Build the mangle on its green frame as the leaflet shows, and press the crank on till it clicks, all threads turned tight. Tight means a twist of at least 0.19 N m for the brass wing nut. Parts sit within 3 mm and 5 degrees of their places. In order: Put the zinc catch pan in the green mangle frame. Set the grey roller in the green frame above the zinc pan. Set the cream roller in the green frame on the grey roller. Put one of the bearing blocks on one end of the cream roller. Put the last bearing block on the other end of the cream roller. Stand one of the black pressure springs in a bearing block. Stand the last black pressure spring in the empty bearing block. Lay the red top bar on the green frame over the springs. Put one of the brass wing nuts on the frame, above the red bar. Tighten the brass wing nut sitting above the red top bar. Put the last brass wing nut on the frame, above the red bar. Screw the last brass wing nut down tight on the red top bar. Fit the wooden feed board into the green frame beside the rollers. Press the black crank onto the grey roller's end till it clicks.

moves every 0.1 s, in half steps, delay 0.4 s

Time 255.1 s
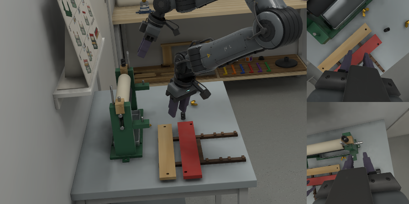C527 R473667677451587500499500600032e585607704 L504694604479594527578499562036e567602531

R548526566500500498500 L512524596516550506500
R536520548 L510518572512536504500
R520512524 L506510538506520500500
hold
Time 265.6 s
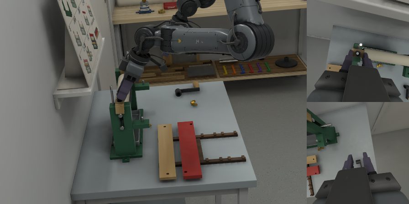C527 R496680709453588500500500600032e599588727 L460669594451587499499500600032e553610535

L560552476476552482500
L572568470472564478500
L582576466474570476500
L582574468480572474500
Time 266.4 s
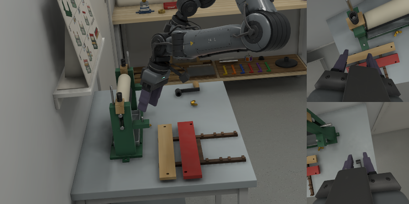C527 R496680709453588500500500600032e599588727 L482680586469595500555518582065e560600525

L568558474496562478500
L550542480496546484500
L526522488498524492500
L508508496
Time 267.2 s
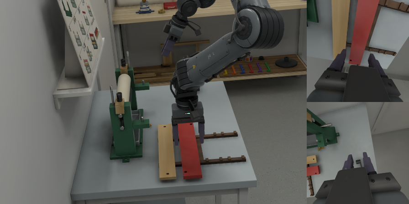C527 R496680709453588500500500600032e599588727 L511706574499600500600501501070e554596518

L498540534
L498548534
L498550518
L500552506
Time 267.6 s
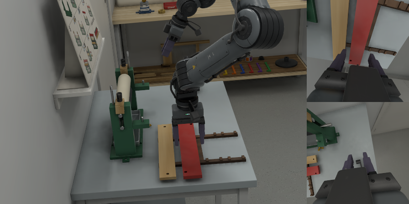C527 R496680709453588500500500600032e599588727 L511707574500600500600500501070e554596518

L500548502
L500528500
L500508500
hold
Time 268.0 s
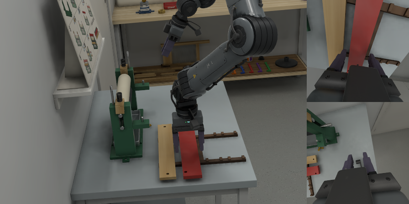C527 R496680709453588500500500600032e599588727 L511717580500600500600500501070e552603525

L500500500500500500460
L500500500500500500460
L500500500500500500460
L500500500500500500460
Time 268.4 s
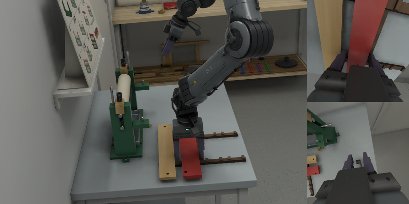C527 R496680709453588500500500600032e599588727 L511723580500600500600500501070e551606529

L500500500500500500490
L500500500500500500490
L500500500500500500490
hold
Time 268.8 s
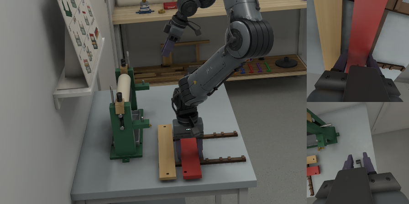C527 R496680709453588500500500600032e599588727 L511723580500600500600500501058e551606529

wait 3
L496472502
L490446508500500504500
L476432522502500514500
L462424534502500522500
L448414546502500528500
L440408550502502530500
L440406552502502524500
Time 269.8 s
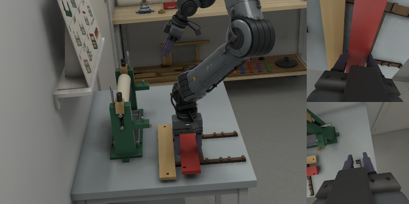C527 R496680709453588500500500600032e599588727 L510718581499600499600501501058e551604526

L442408554502500518500
L442410554504500512500
L442410556
L442410558502500496500
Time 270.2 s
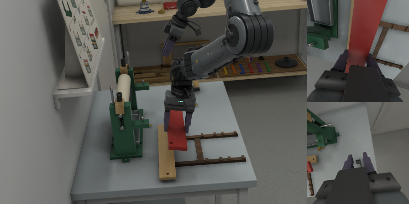C527 R496680709453588500500500600032e599588727 L500700590479598498598521501058e548601521

L444412556502500488500
L450418550502498480500e563570640
L452424546502496474500e521562652
L442432542504498474500e477548640
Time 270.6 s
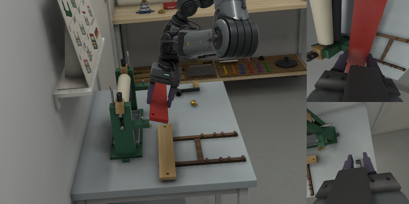C527 R496680709453588500500500600032e599588727 L487680601471596499596529500058e540603523

L438444536504498478500
L446464526502498484500
L452484518502500488500
L456504508
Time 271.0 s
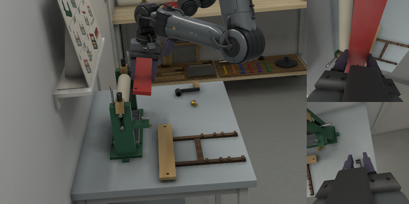C527 R497680709453588500500500600032e599588726 L476662612486599498599515500058e549618551

L458512504
L474508500
L490500502
hold
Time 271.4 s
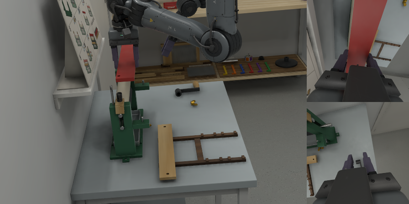C527 R496680709453588500500500600032e599588726 L465654618498600499600502501058e537622571

L500496500504500500500
L500496500
hold
hold
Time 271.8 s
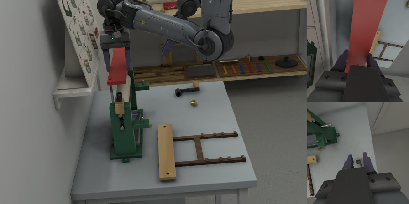C527 R496680709453588500500500600032e599588726 L458657618500600499600500501058e533622574

hold
L498498500
L496502502504498500500
L496506502
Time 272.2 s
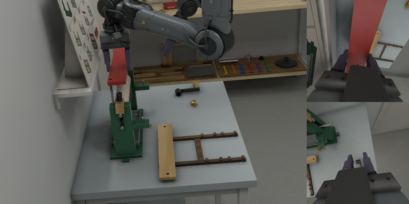C527 R496680709453588500500500600032e599588727 L458657618500600500600500501058e534622574

L498508502
L500506502
L500506502
L500508500
L500508500
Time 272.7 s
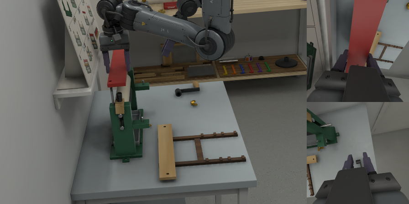C527 R496680709453588500500500600032e599588727 L457658618500600501600500502058e534622575

L500506500
L500506502
L498506502
L498506502
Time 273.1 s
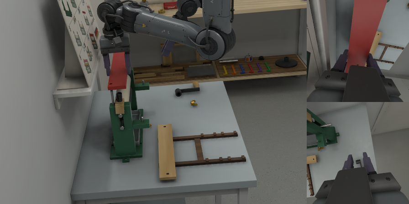C527 R496680709453588500500500600032e599588727 L457660618500600500600500502058e535622575

L498506500
L500506500
L502508500
L500508500
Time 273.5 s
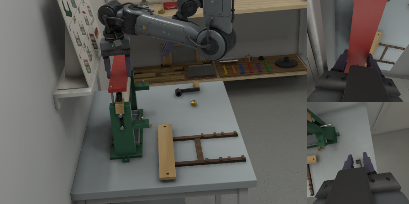C527 R496680709453588500500500600032e599588727 L457663619500600500600500502058e535622575

L498504500
hold
hold
L500502502500500500511
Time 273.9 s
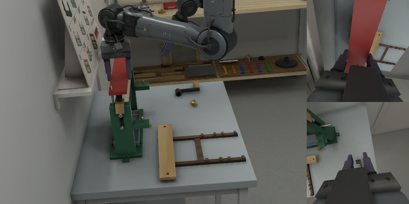C527 R496680709453588500500500600032e599588727 L457665618500600500600500502058e536622575

hold
hold
hold
hold
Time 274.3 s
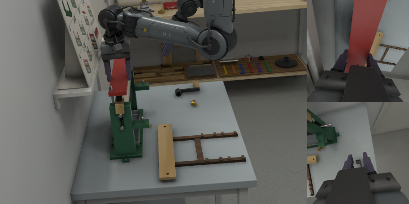C527 R496680709453588500500500600032e599588727 L457666618500600501600500501058e536622575

hold
hold
hold
L502482500
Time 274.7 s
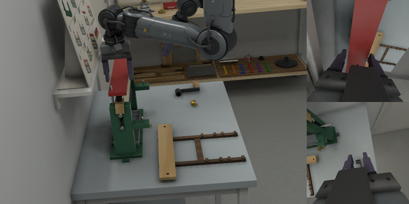C527 R496680709453588500500500600032e599588727 L457666619500600501600500501069e536622575

L504464500
L512466502498504502500
L524478506498512502500
L548488514498522504500
L568492520498530506483
L578498522496532506500
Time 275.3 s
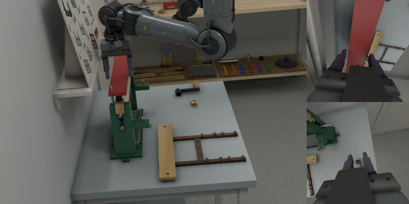C527 R496680709453588500500500600032e599588727 L458662619500600501600500502069e536622575

L572504522496532508500
L554514520496530506500
L536524518496528504500
L518540522496528506500
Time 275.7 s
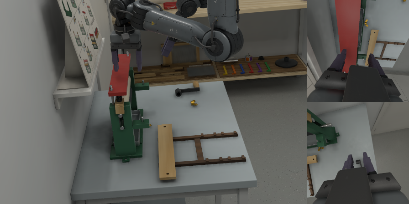C527 R496680709453588500500500600032e599588727 L467659622496600499599504486069e541622569

L506558524496530506500
L502578530492542508500
L502592540490552510500
L502600542488556510500
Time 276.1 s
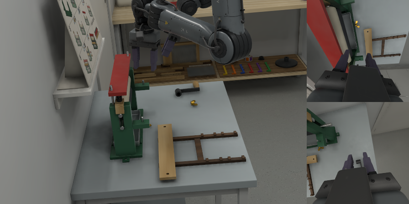C527 R496680709453588500500500600032e599588727 L479661626491600497594507466052e543620559

L504602542486556510500
L504602542484556508500
L504598540484554508500
L504580534486544508500e446494554
